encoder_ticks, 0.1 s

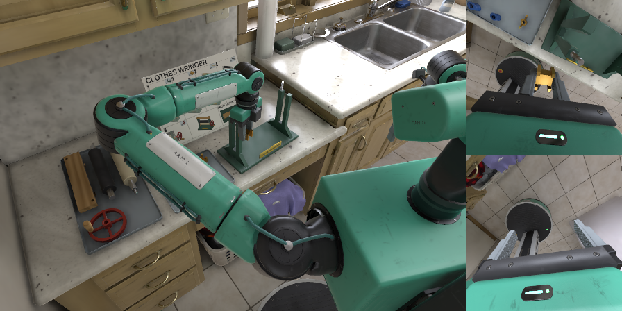R joints 104 63 -76 137 -67 103 -103, 364 -252 279, 0 0 -100, 0 -100 0, 110. L joints 113 44 -109 110 105 -83 105, 538 201 207, -1 0 -100, 67 -74 -1, 29. Torso joints 589. Base. Camera -145 378 856, 67 -13 -73, -20 -98 0
3226,2764,1178,3604,1289,3216,878,110,3335,2554,811,3303,3241,1107,3238,29,589,0,0,2048

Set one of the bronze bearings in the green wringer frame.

3226,2765,1178,3604,1289,3215,878,110,3333,2469,834,3219,3265,1096,3211,25,589,0,0,2048
